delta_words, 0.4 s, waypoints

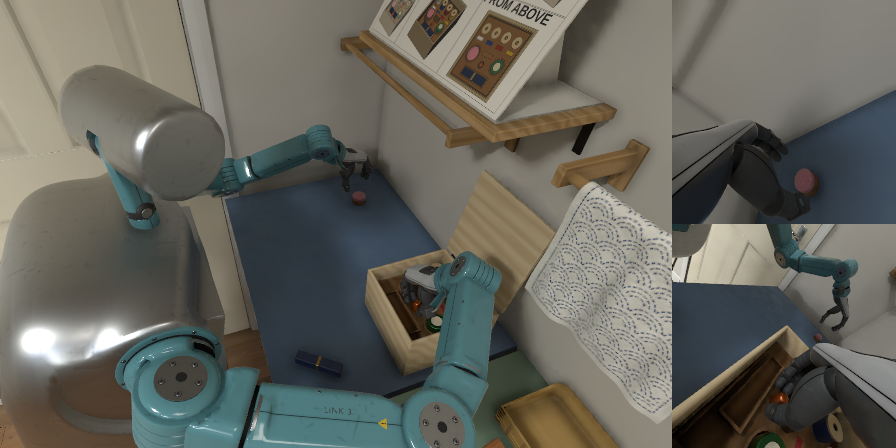R 184 712 538, 0 100 0, -43 0 90, 24, tips 15 27 124, 21 66 125, 4 66 125. L 71 699 975, 10 99 10, -71 14 -69, 61, tips 15 -9 124, 21 -85 125, 4 -85 125. Base. Camera 807, 1 67 75, 100 -2 0

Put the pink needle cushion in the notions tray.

R left 3 up 35 tipaway 0 open 6t500496500i500504500m500504500 L open 1t500500500i500500500m500500500 B500500500
